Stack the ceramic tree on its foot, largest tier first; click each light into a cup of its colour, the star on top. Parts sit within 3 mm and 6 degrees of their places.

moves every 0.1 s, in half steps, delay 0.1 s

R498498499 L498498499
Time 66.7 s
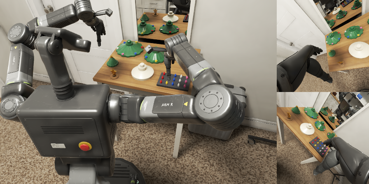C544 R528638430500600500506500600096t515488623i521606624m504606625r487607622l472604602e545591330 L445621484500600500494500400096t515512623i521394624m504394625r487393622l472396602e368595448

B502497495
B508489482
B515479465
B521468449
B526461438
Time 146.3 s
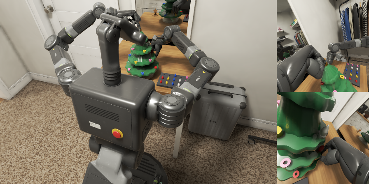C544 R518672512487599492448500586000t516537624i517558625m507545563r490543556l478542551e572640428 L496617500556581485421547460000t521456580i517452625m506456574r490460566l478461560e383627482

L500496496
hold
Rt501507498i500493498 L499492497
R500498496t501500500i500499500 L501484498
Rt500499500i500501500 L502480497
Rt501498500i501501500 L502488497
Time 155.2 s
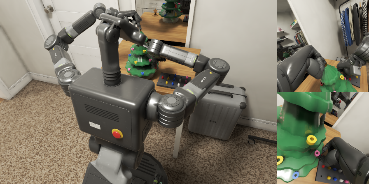C544 R518671488487599512548496587001t516535624i516557625m506545563r490543556l478542551e580637420 L496617500556581485421547460000t521456580i517452624m506456574r490460566l478461560e383627482

R501518498
Rt501513496 L500506500
R500504500 L500500500
R499498497 L500494500
R501498498 L501492498
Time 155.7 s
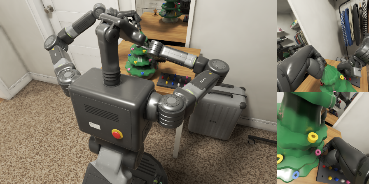C544 R518672488487599512548496587001t517535624i516557625m506545563r490543556l478542551e580638421 L496617500556581485421547460000t521456580i517452624m506456574r490460566l478461560e383627482

hold
Li500499500
R501500494
hold
Rt500511497
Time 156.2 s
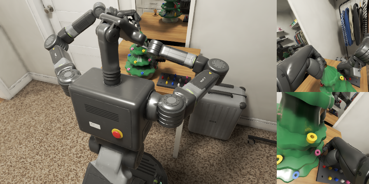C544 R518672488487599511548496588001t517535624i516557625m506545563r490543556l478542551e580638421 L496617500556581485421547460000t521456580i518455624m506456574r490460566l478461560e383626482

Rt500505499i501494498 L501490498
Rt500500499i500501500 L501482498
Rt500499500 L502482497500502500500i500498501
Rt500499500i500502500
R501498498t500498500i500502500 L502496497
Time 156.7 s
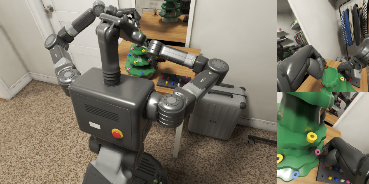C544 R518672488487599511548496587003t517534624i517559626m506545563r490543556l478542551e580638421 L496614500556581485421547461000t521457580i518455624m506456574r490460566l478461560e384625482

R501498498t499496500i499504500 Li499498501
Rt499493500i499507500m500501503r500498504l500499501
Ri499506500m500499504r500499503l501498505
Rt499497501m500499508r500498507l500499504
Rt499500500r500500504l500499503
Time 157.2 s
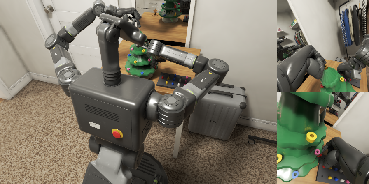C544 R518672488488599511548496587014t516527624i516566626m506544566r490542559l479540554e580638421 L496614500556581485421547461000t521456580i517453624m506456574r490460566l478461560e384625482

R502498504500494500500m500501504r500500504l500500502
R505498512500486500500m500500502r500500502
R508498518501480498500m500500502r500500502l501500502
R510498522502476501500r500500502
R511498525502474501500t500501500m500500502r500500502l500500502
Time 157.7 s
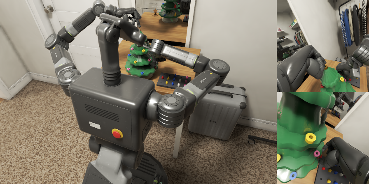C544 R519672491487599510541496591014t515526624i516567626m507544572r490541564l478540557e581638420 L496614500556581485421547461000t521456580i517453624m506456574r490460566l478461560e384625482

R511498529500470500500r500499501
R509496533500468500500r500499501
R506496534502466501500t500502500l501500501
R503498532502464501500t500503500e500498500
R501500531500464500500
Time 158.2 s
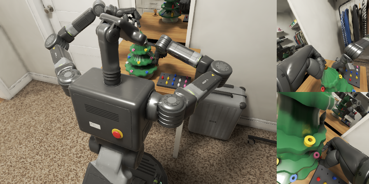C544 R521672498485599506515496599015t515525624i516567626m507544574r490540566l478540559e582639418 L496614500556581485421547461000t521456580i517453624m506456574r490460566l478461560e384625482

R499498530500464500500t500503500
R496498528502464501500t500503500
R493498528502464501500
R493498528502464501500
R491498527502466501500
